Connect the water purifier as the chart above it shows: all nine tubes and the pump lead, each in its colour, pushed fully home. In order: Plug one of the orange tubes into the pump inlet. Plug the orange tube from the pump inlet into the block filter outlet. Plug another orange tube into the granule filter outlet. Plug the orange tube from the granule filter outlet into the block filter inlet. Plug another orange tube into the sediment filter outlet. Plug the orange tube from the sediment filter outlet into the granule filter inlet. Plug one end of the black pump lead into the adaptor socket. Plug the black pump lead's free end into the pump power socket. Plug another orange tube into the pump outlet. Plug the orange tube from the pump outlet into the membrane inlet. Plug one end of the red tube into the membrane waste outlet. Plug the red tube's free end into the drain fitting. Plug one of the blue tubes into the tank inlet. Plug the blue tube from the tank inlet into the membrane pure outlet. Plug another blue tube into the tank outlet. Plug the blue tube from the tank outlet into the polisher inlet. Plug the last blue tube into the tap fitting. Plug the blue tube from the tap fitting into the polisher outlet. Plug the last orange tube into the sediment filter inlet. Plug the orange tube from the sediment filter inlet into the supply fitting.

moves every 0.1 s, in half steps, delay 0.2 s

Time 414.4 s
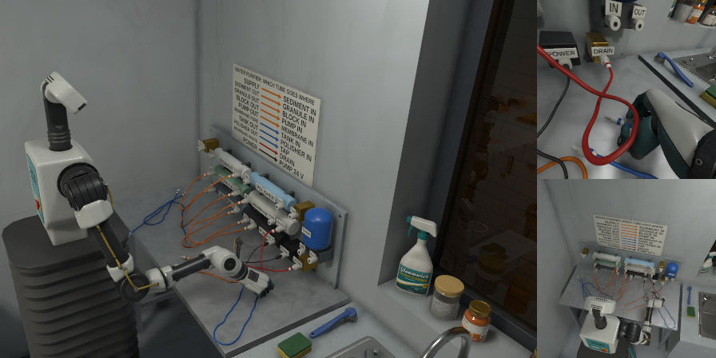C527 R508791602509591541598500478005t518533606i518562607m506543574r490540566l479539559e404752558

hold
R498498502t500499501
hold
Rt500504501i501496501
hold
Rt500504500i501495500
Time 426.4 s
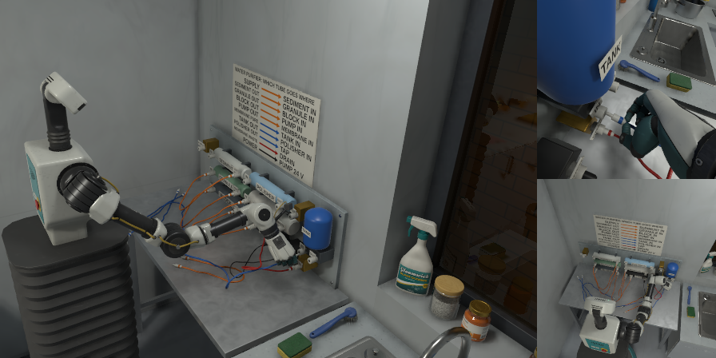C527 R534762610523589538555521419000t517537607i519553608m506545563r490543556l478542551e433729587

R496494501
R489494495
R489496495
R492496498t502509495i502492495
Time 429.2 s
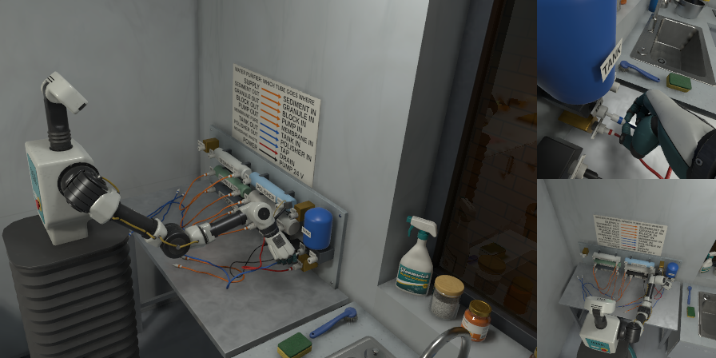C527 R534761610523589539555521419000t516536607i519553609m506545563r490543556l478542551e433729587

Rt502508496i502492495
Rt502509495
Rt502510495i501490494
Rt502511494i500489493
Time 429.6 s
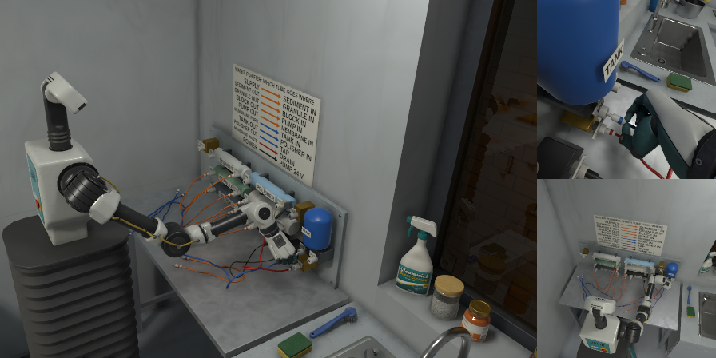C527 R534761610523589539555521419000t517537607i520553609m506545563r490543556l478542551e433729587

Rt502512493i500488492
hold
hold
hold
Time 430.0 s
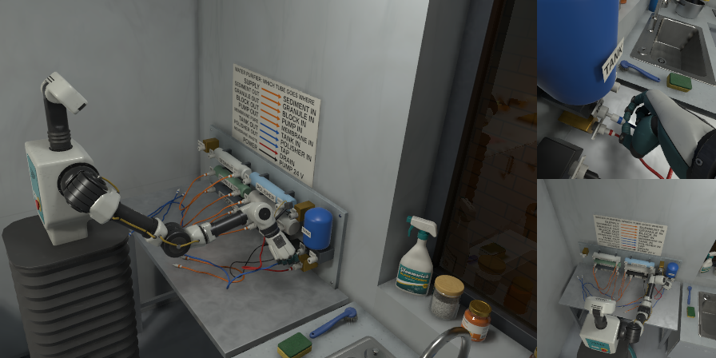C527 R534761610523589539555521419000t516537607i519553608m506545563r490543556l478542551e433729587

R500490500
R502486498
R502484498
R504482501
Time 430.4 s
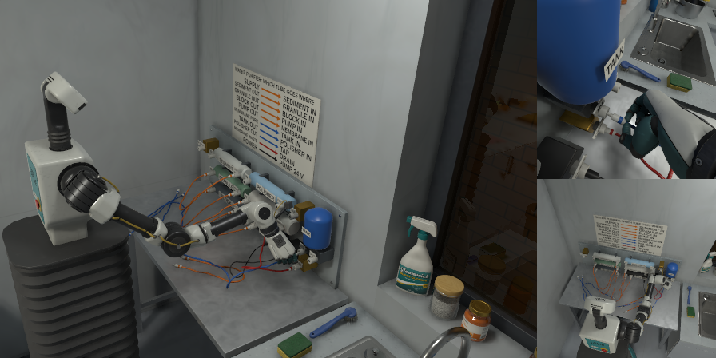C527 R534761610523589539555521419000t516537607i519553608m506545563r490543556l478542551e433728587

R503484503
R505488505
R507494508
R506496510
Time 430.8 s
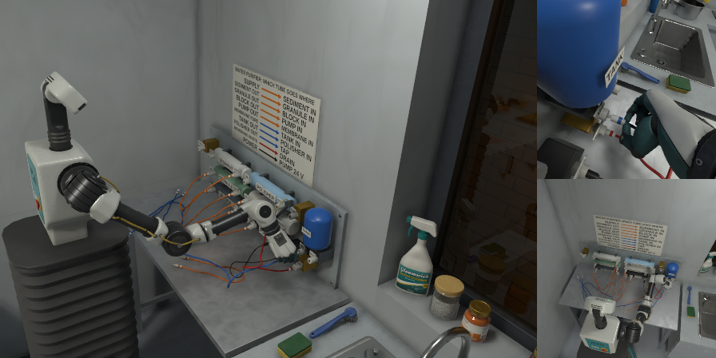C527 R535759610523589539555521419000t516537607i519553609m506545563r490543556l478542551e434727588

R507492514
R508488518
R511484517
R515482516
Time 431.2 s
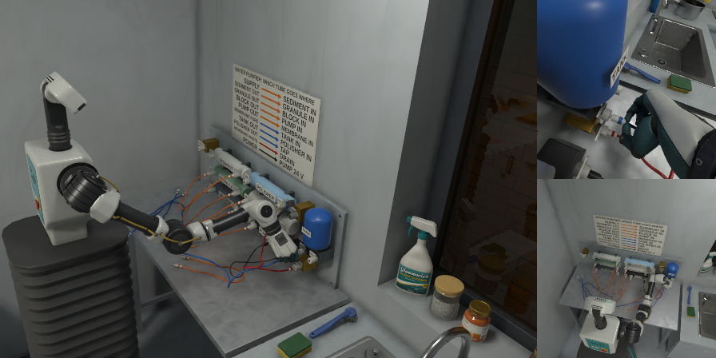C527 R535759611522590538555521419000t516537606i519553609m506545563r490543556l478542551e435726589

R517484514
R520486511
R517490508
R513490507
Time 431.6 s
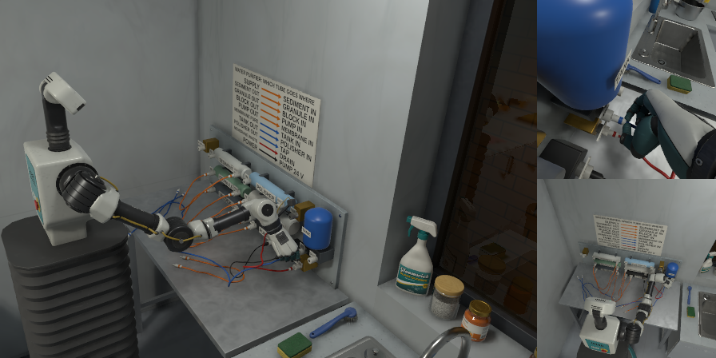C527 R537759612522590538555521419000t515537606i519553609m506545563r490543556l478542551e436724590

R505492503
R498492502
R494492499
R494492499
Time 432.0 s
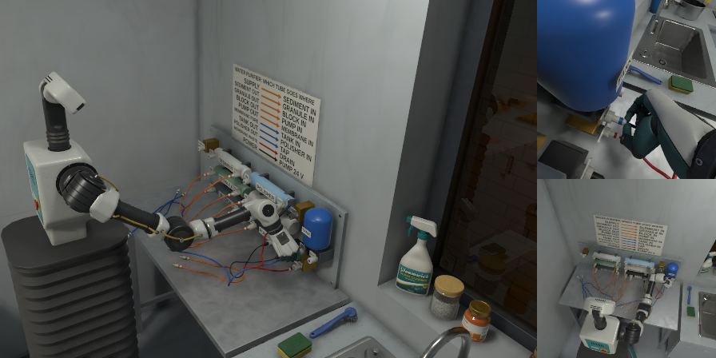C527 R537759612523589539555521419000t515537606i519553609m506545563r490543556l478542551e436725589

R494492499
hold
R500492502
R503492505
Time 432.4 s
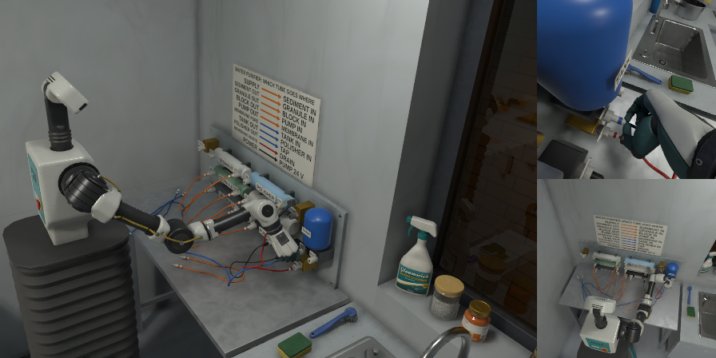C527 R536759612523589539555521419000t515537606i519553609m506545563r490543556l478542551e435726589

R503492505
hold
hold
Rt503511494i502490493m500500501r500499501l500500501
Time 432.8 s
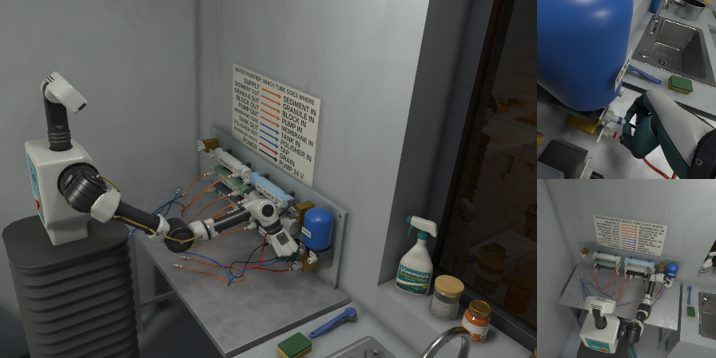C527 R537759611522590538555521419000t515537606i519553609m506545563r490543556l478542551e436725589

Rt503505497i501497496m500499505r500498503l500500503
Rt503498500i500505498m500499510r500499505l501498506
Rt502495501i499508499r500499505l501498507
Rt503495501i499507500m500500505
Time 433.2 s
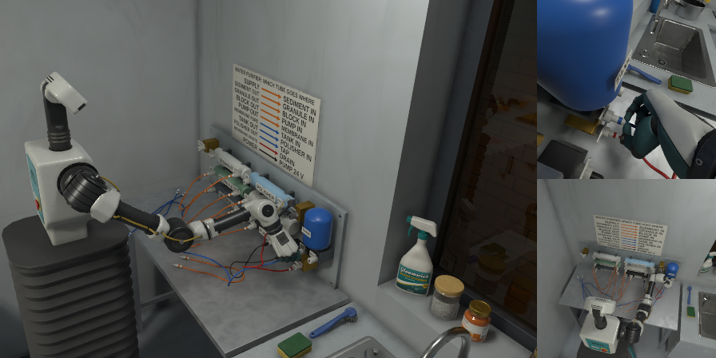C527 R537759612523589539555521419000t515536606i519556608m506543568r490542559l478541554e436725589

Rt501497500m500500502r500500502l500499503
Ri499501500m500500502r500500502
Rr500500502
R491492496500498498500r500500502
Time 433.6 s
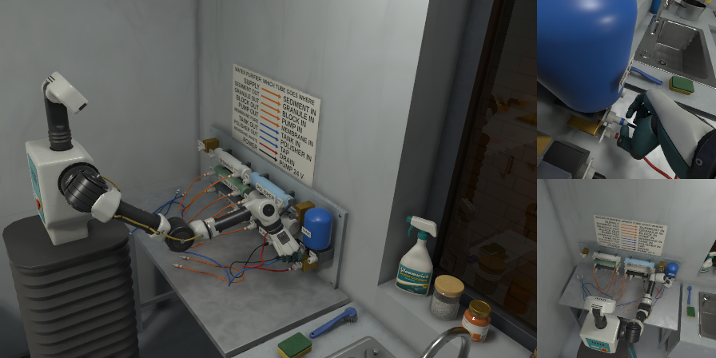C527 R537759612523589539555521419006t518532607i518562608m506543574r490541563l478539559e436725589

R484486490504494493500
R468484485505486489500r500499501
R449486481505476485500t500501500r500499501
R431490477505468485500
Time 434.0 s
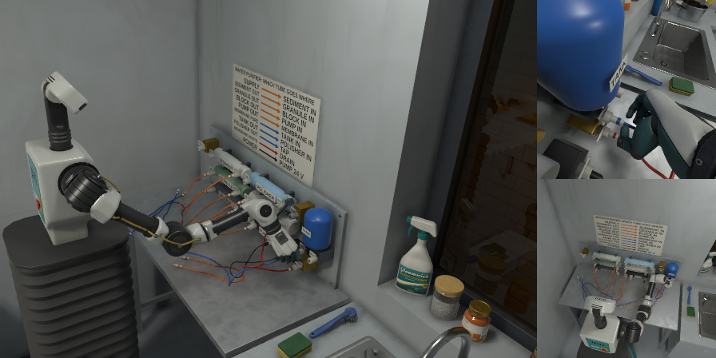C527 R534757610525587542560520422006t518532606i518562608m506543574r490541565l478539560e432731585

R414498473505460487500
R401506474501452488500
R395512475496446491500
R396516479493446494500
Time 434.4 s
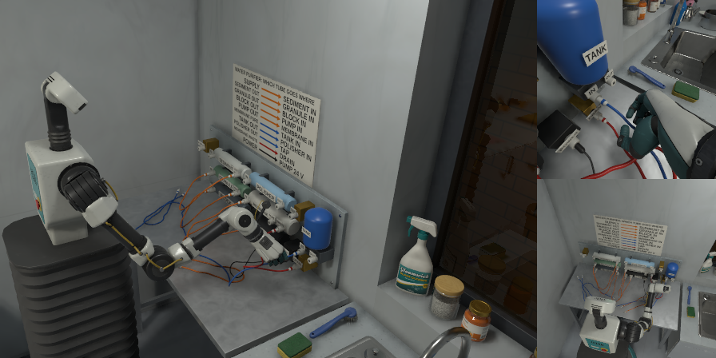C527 R517757605521584550581514443005t518533606i518562608m506543574r490540566l478539560e418746567

R398520482490446498500
R398524482488444499500
R399526482485444501500
R403526483485446503500
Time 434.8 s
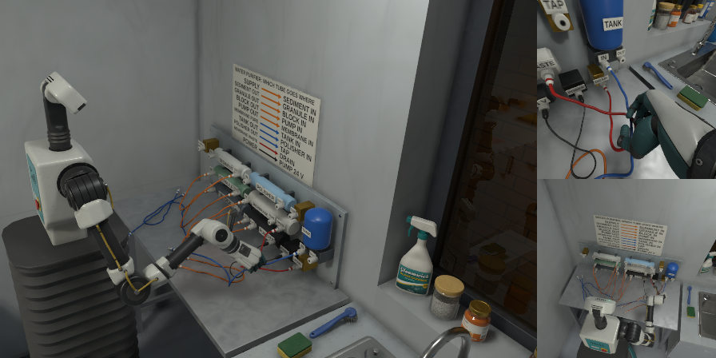C527 R494761600504587549597508478005t518533606i518562608m506543574r490540566l478539560e404750544

R407526486487446505500
R419524488488450508500
R439518491490460506500
R460512495493470505500
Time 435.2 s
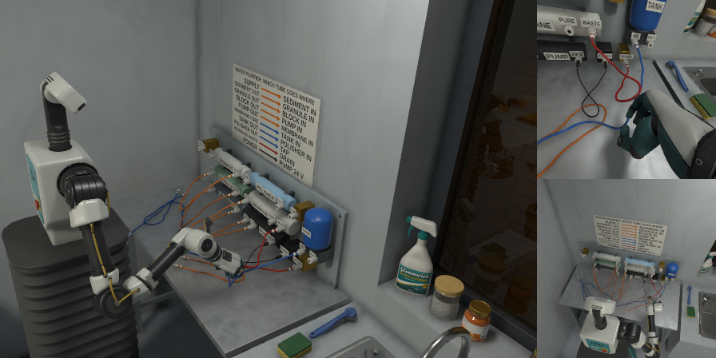C527 R474767596485592537598510515005t518533606i518562608m506543574r490540566l478539560e397745526

R480506500495482503500
R491502502497490503500
R498500502500496502500
hold
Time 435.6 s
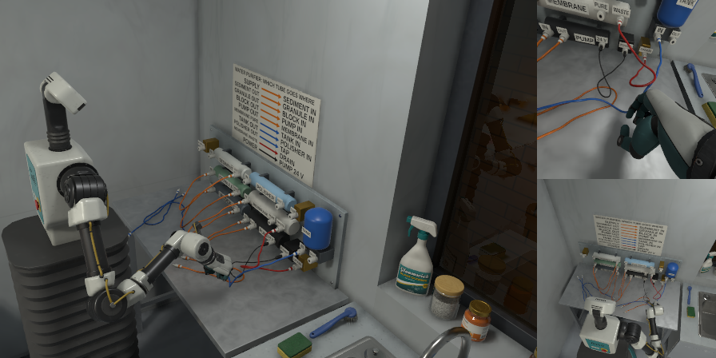C527 R468769595477592530594514530005t518533606i518562608m506543574r490540566l478539560e397742521

hold
hold
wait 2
R499498504
R501498504
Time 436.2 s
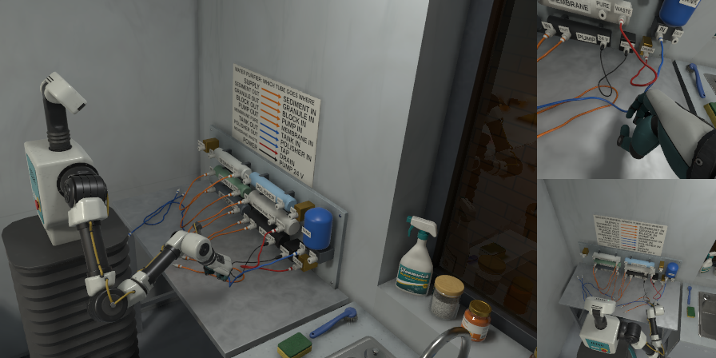C527 R468769595477592531594513530005t518533606i518562608m506543574r490540566l478539560e398742520

hold
hold
hold
B501505505
B503517518
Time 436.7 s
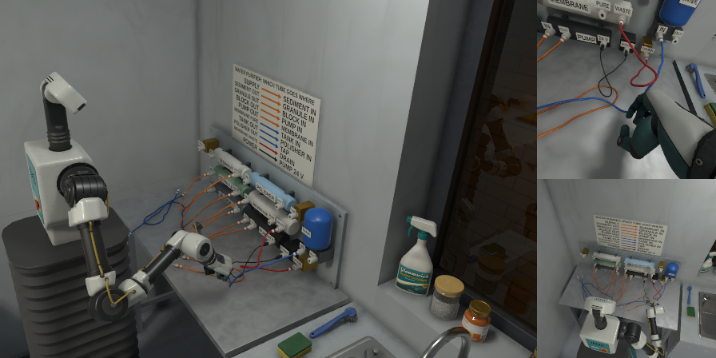C527 R469769595477592531594513530005t518533606i518562608m506543574r490540566l478539560e398742521

B505532533
B506544546
B507551553
B507551553
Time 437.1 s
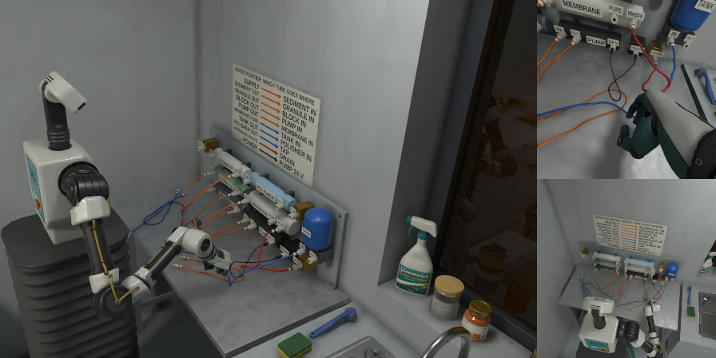C527 R463769617474592529591513539005t518533606i518562608m506543574r490540566l478539560e398743538

B506545547
B505533535
B503517518
hold
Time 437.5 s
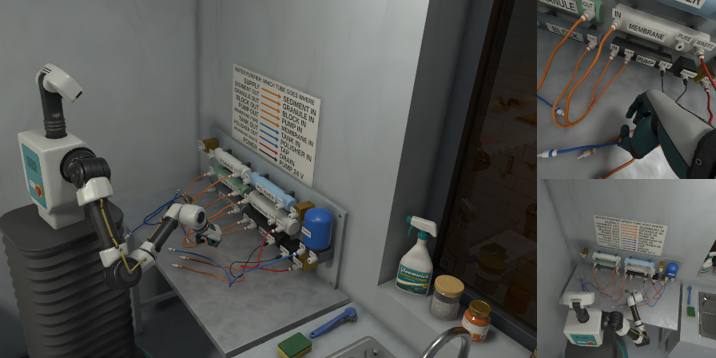C527 R449769652471593524585513551005t518533606i518562608m506543574r490540566l478539560e398742562

R504500493
hold
hold
hold
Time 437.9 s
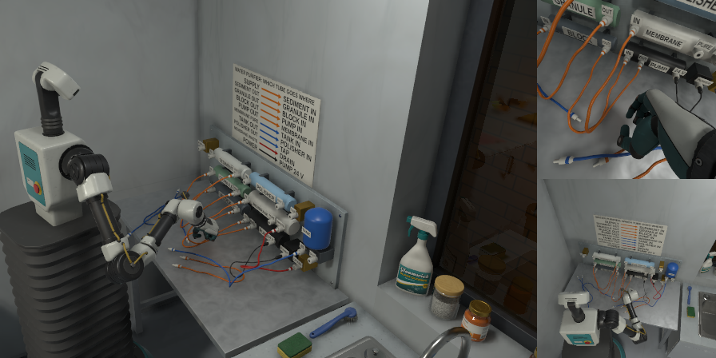C527 R449770652470592524584514552005t518533606i518562608m506543574r490540566l478539560e398742563

hold
hold
hold
hold
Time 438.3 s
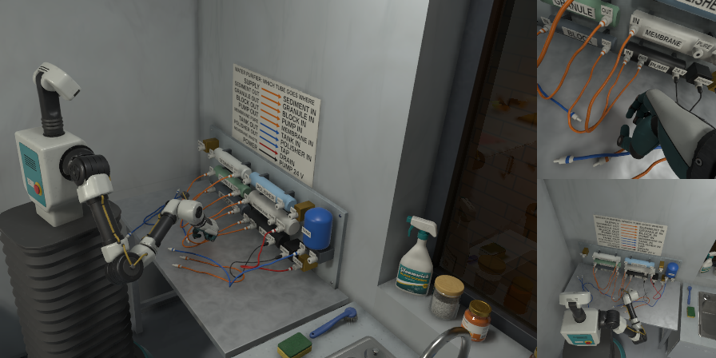C527 R448769653470592524584513552005t518533606i518562608m506543574r490540566l478539560e398742564

hold
R489498504500490498500
R476502505501478494500
R458508503506464493500
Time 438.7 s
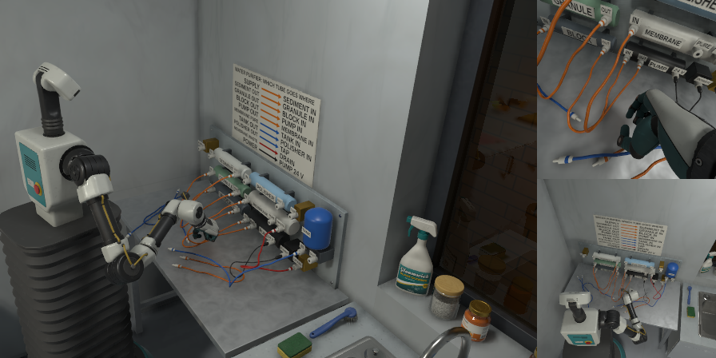C527 R449770653470592524584513553005t518533606i518562608m506543574r490540566l478539560e398742563

R444514502507456495500
R434518502511454496500
R434522504513458497500
R444524502512468501500
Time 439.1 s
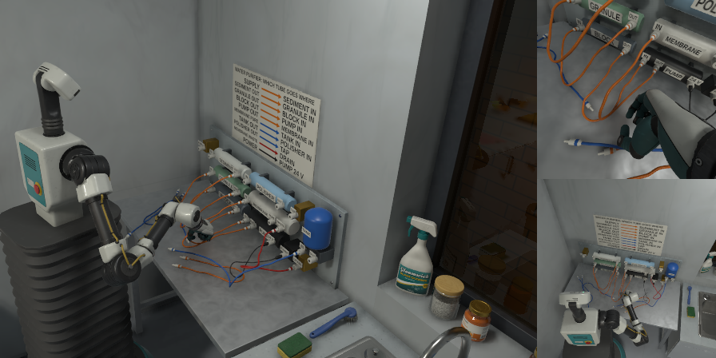C527 R439772653468593519567507574005t518533606i518562608m506543574r490540566l478539560e395740557

R460524504510480502500
R479518504508490502500
R489512502503496503500
R498506502
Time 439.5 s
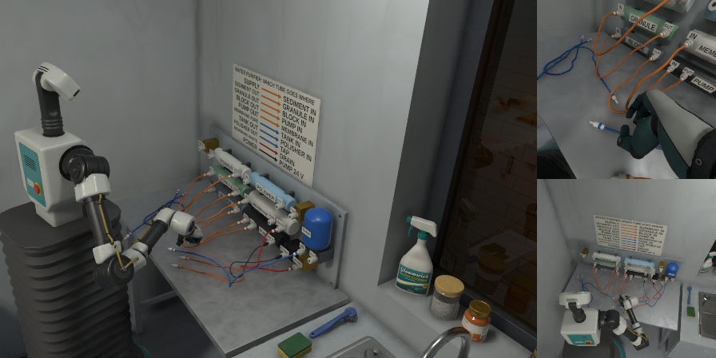C527 R429777653465591520550501586005t518533606i518562608m506543574r490540566l478539560e391739554

hold
R499498504
hold
R497498503
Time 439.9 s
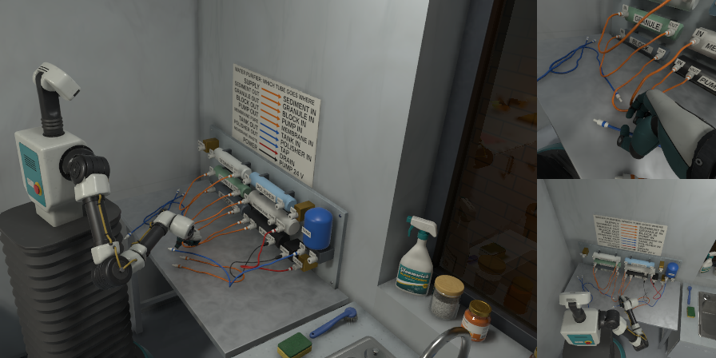C527 R428779653463591521549500587005t518533606i518562608m506543574r490540566l478539560e391740554

R489508506500502500500
R479518510500504500500
R470530514500508500500
R468536516500510500500
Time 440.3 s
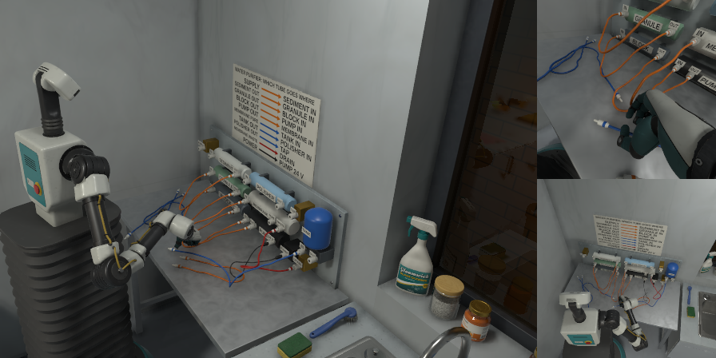C527 R427780653463591521550500586005t518533606i518562608m506543574r490540566l478539560e386743557

R474540515500508500500
R483540511
R492532507500502500500
R497520503
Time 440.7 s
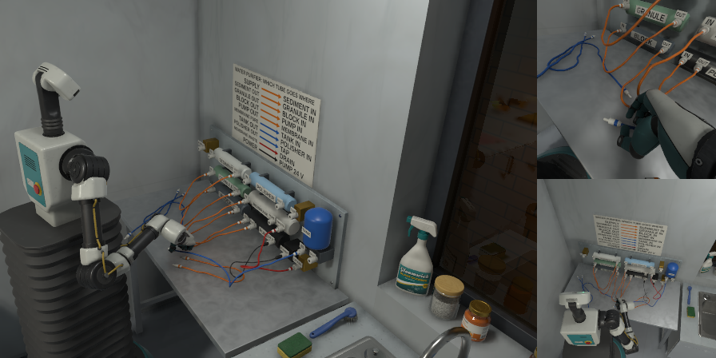C527 R421788656465590524555500583005t518533606i518562608m506543574r490540566l478539560e372749565

R500508502
hold
hold
Rt499499500l501500500
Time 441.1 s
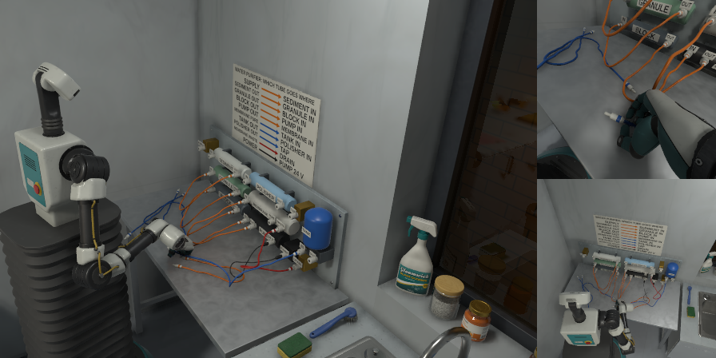C527 R420792657465591524556500583005t518533606i518562608m506543574r490540566l478539560e371750566

hold
Rt500504500i501495500
hold
Rt500504500i501495500
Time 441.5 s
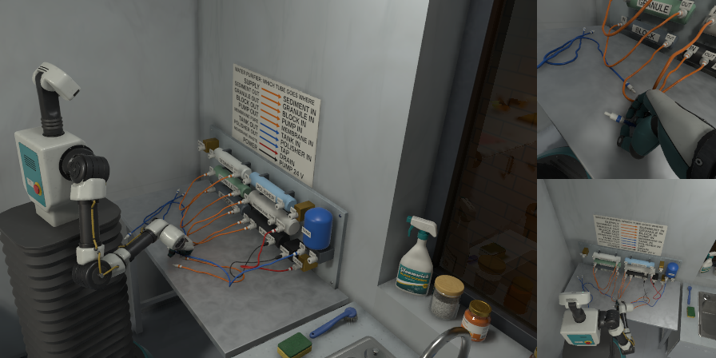C527 R420792657465591524556500583005t518532606i518562608m506543574r490540566l479539560e371750566

Ri500495500
Ri500495500
Rt499497500i500495500
Rt500497500i501495499
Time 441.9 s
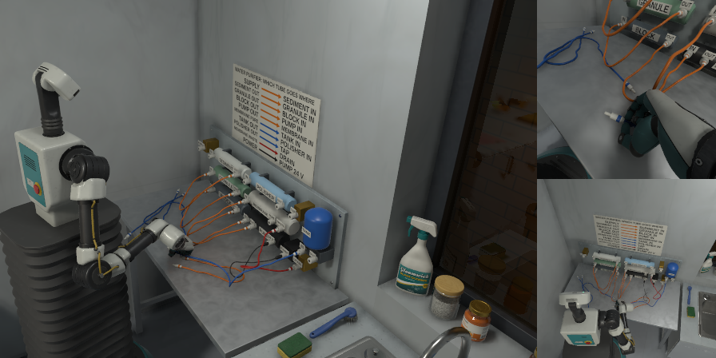C527 R420792657465591524556500583000t518536606i519556608m506543574r490540566l479539560e371750566

Ri501494499
Ri501495498
Rt499503499i500498498
Rt500507497i501495496m500500497r500500498l500500498
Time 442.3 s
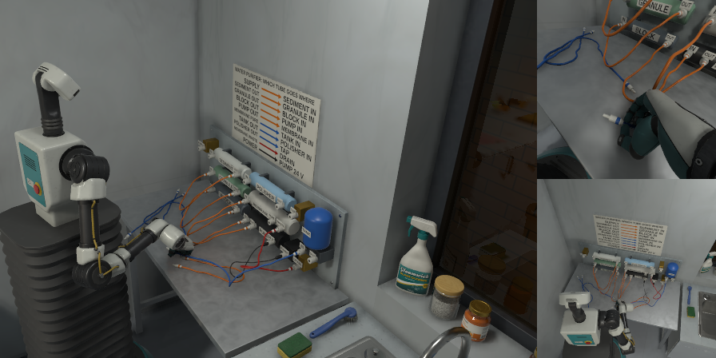C527 R420792657465591524556500583000t518533607i519551609m506543574r490540566l479539560e371750566

Rr500500497l500500497
R499496504m500500497r500500497
R499488504m500500497r500500497l501501497
R500480502m500500497r500500497
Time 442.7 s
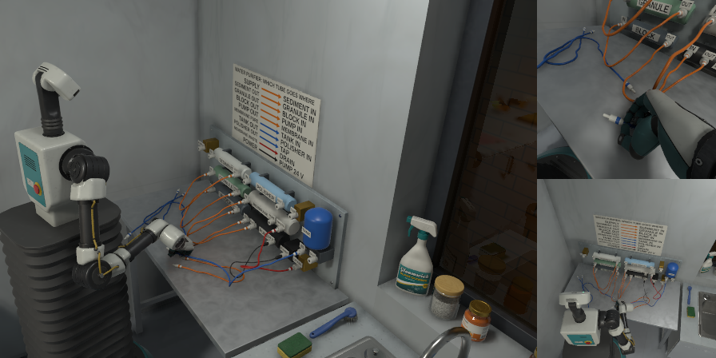C527 R420792657465591524556500583000t518535606i519551608m506543572r490540563l479539557e371750566

R498474502m500500497r500500497l501501498
R498472502m500500497r500500497l500500498
R500470502m500500497l500500498
R500474502m500500497r500501498l500500498
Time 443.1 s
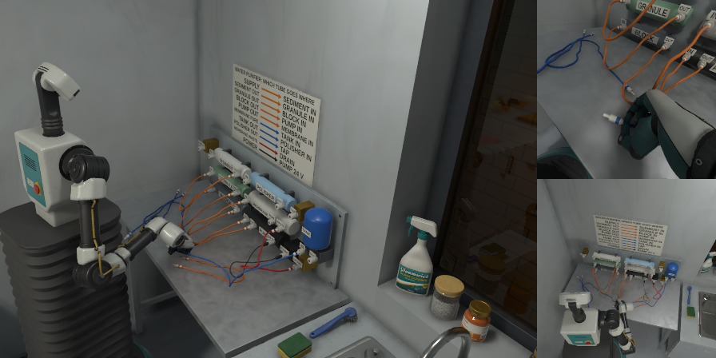C527 R420788657465591524556500583000t518535606i519551608m507544568r490540560l479540554e372749565

R500480502m500500497l500501498
R500488502r499501498
Rm500501498r499501499
Rl500501499
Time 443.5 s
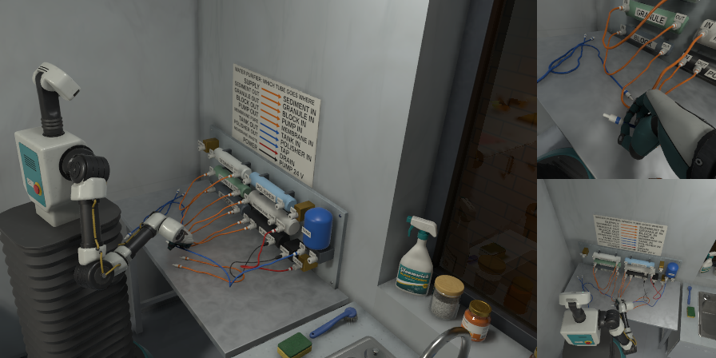C527 R420784657465591524556500583000t518535606i519551608m507544564r490541557l479541552e374749563

Rm500501499r500502499
hold
R500484502501500496500
R500462502502498492500
R506434499499498487500
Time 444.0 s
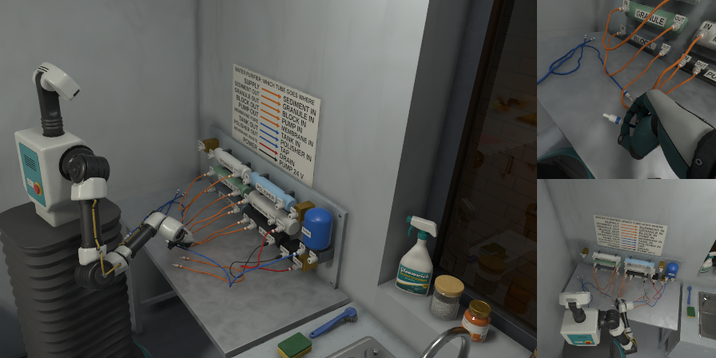C527 R420783657465591524556500583000t518535606i519551608m507545563r490543556l478542551e374749563

R519410496498500481500
R537404490494508478500t500506497
R559418482486520481500t500507497i501493496
R574430479485534484500t500509496i502492495
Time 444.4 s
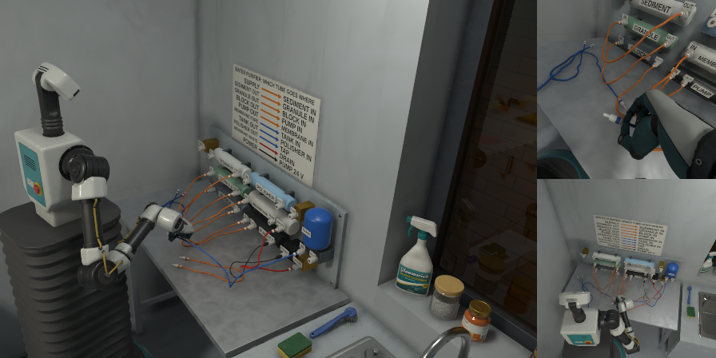C527 R424768655476594523555494583000t518535606i519551608m507545563r490543556l478542551e383744558

R582436481490546488500i502491494
R582442483496554491500t500511495i502490494
R577446486503558497500t500512494i502489493
R572458489508560500500
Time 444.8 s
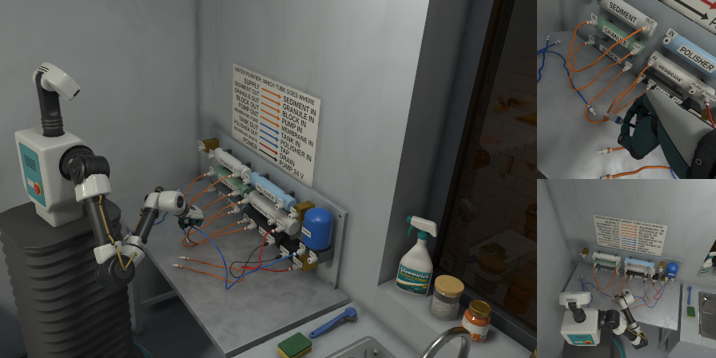C527 R441754650492598520575493565000t518535606i519551608m507545562r490543556l478542551e396740559

R572474487510562502500
R570488489513562507500
R568494488515560507500
R568498490515560507500
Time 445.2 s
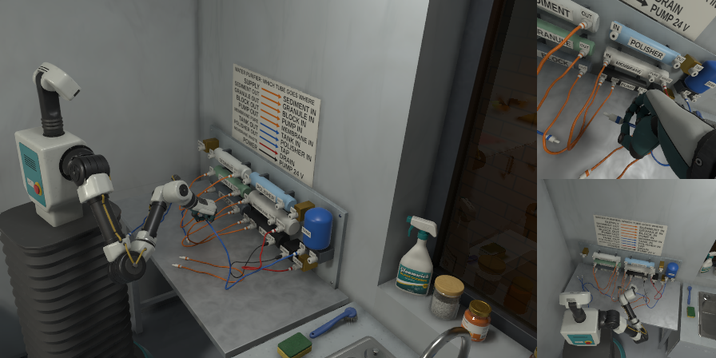C527 R457746647501596528596491526000t518536606i520551608m507545562r490543556l478542551e401742566

R565502492514560509500
R563506493514558509500
R565510494516558510500
R564512496516560510500
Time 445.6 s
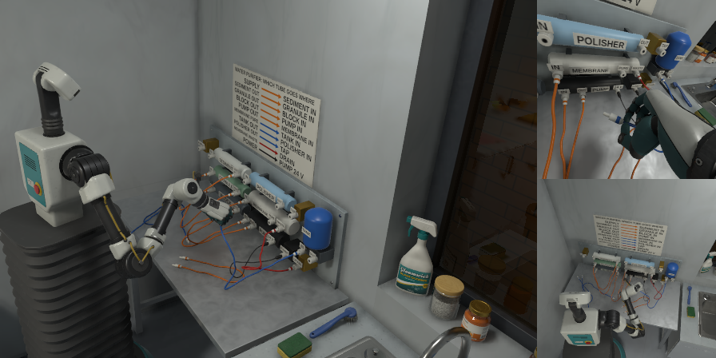C527 R474746645510592537597499477000t518536606i520551608m507545562r490543556l478542551e404745578

R564514498514560511500
R563520503512558513500
R562526507510558512500
R553526510507550514500
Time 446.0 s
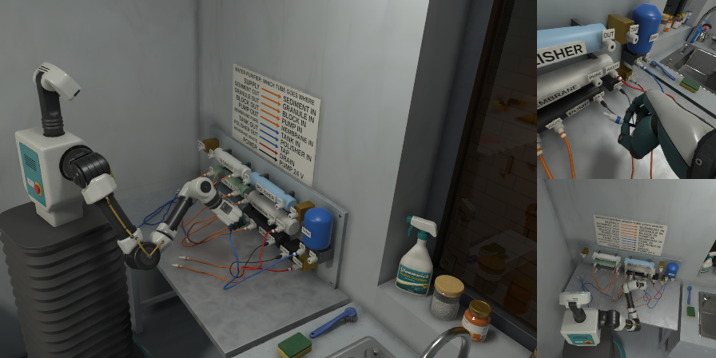C527 R487749644518589541581510442000t518536606i520551608m507545562r490543556l478542551e408745593

R536522512504538511500
R524514511503522507500
R518504512t500510495i501490494
R512496509500502500500t500509495i501491494
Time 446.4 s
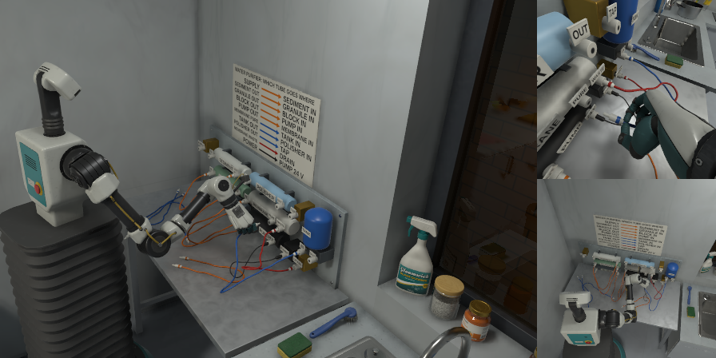C527 R497755647523589539557520420000t518536606i520551608m507545562r490543556l478542551e413742607

R507496508t500505497i501494496
hold
Ri500494496
hold
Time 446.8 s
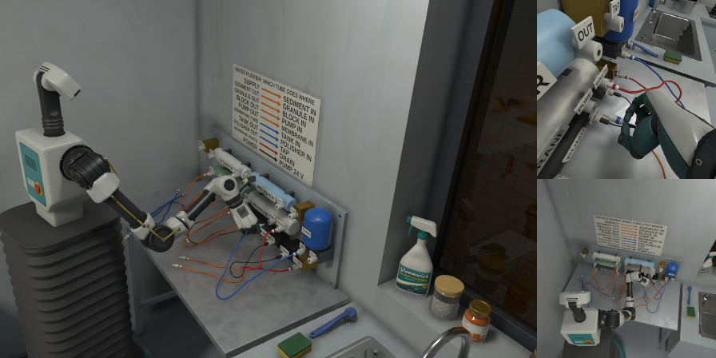C527 R500755648523589539555521419000t519535606i521551608m507545562r490543556l478542551e414741609

hold
R498496500
R500496500
R511498494
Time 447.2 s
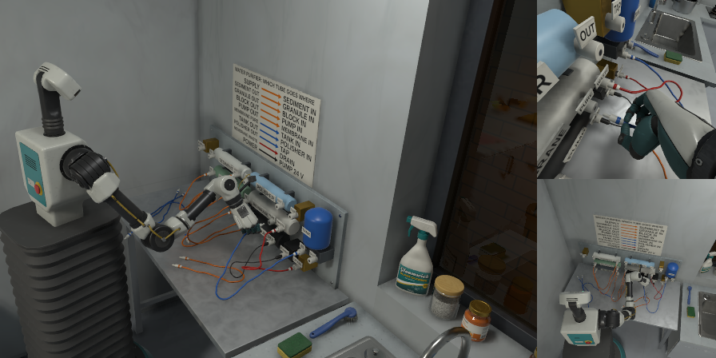C527 R500755648523589539555521419000t518535606i519551608m507545562r490543556l478542551e414741609

R521500490
R521498496
R515496507
R508494512
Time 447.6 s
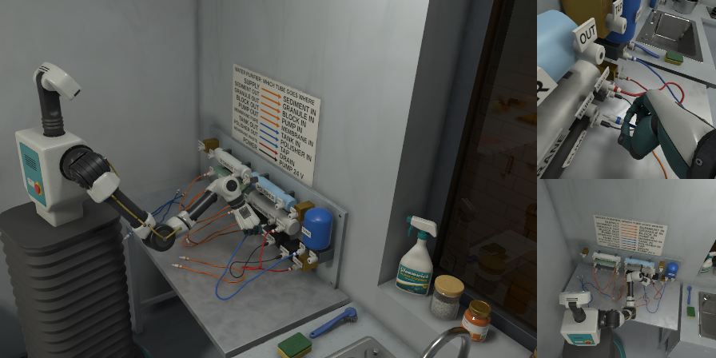C527 R504756647523589538555521419000t518535606i519551608m507545562r490543556l478542551e416740609

R506494511
R505494507
R505494505t500507497i501493496
Rt500508497
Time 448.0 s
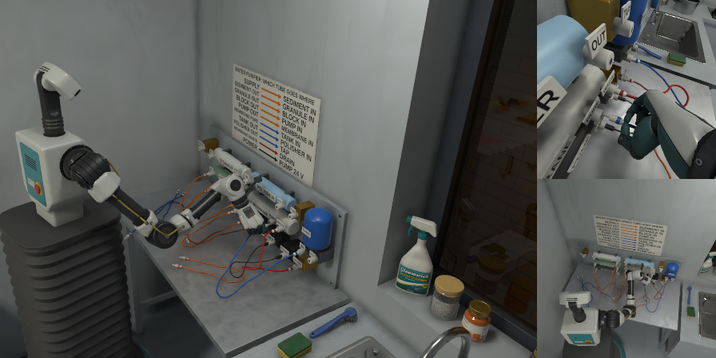C527 R506756649523589538555521419000t518535606i519551608m507545562r490543556l478542551e417738612

Rt501509496i502491495
Rt501510495i502490494
Rt501511495i503489493
Rt501512494i503488492
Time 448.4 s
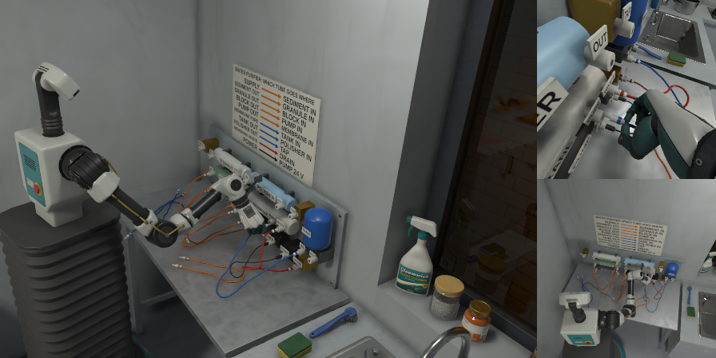C527 R506756649523589538555521419000t518535606i519552608m507545562r490543556l478542551e417738612

hold
hold
R498496502
R490496498
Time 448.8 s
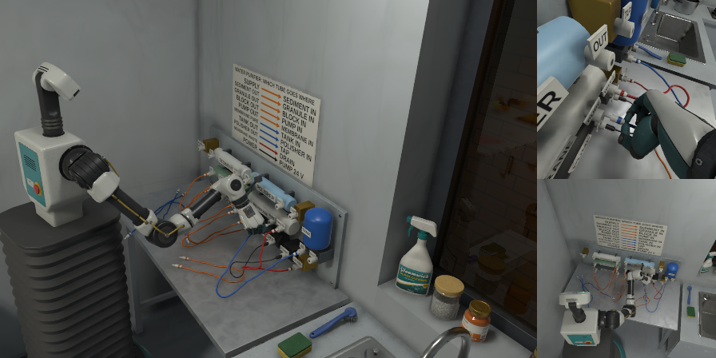C527 R506756649523589539555521419000t518535606i519551608m507545562r490543556l478542551e417738612

R487494501
R490490506t501510495i502490494
R498488510t500507497i501493496
R504492509t500506497i501494496
